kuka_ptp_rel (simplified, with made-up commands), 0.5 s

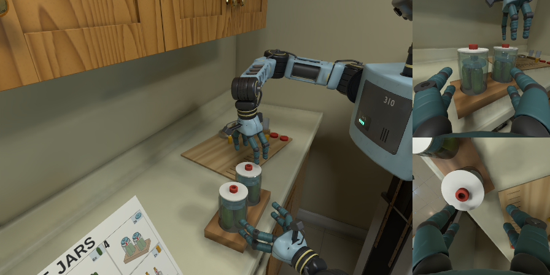R joints 100 29 -97 97 -77 94 -53, 440 -94 192, -13 -8 -99, 50 -87 1, 86, tips 18 -52 132, 19 50 132, -19 50 132, -19 -50 132. L joints 9 64 -49 108 12 30 124, 444 128 106, 52 -85 1, -85 -52 0, 98, tips 19 57 131, 19 -57 132, -19 -57 131, -19 57 131. Torso joints 808. Base. Camera 576 637 622, 1 -89 -46, -100 0 -3

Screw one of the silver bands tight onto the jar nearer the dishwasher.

R: PTP_REL {A1 -0.37, A2 17.62, A3 -0.80, A4 6.06, A5 -5.23, A6 -0.06, A7 -13.38}
R: GRIP(99.8)
L: PTP_REL {A1 10.32, A2 -11.20, A3 -6.49, A4 -10.38, A5 -5.64, A6 -1.64, A7 4.50}
L: GRIP(95.5)
L: SET_thumb({thumb_x 0.0, thumb_y -1.0, thumb_z -1.1})
L: SET_index({index_x 0.0, index_y 1.3, index_z -1.6})
L: SET_middle({middle_x 0.0, middle_y 0.5, middle_z -1.6})
L: SET_ring({ring_x 0.0, ring_y -1.3, ring_z -1.5})
